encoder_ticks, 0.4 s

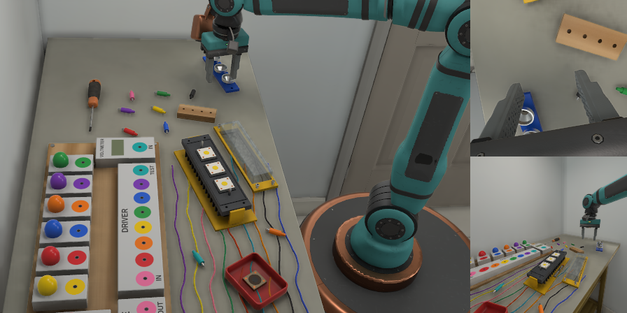R joints 24 -6 108 1 78 49, 545 -215 103, 0 1 -100, 96 29 1, 58. Camera 772 1084 971, -17 -74 -65, -99 13 10
2324,1979,3275,2057,2938,2606,58

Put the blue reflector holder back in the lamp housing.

2450,2024,3238,2049,2928,2487,58
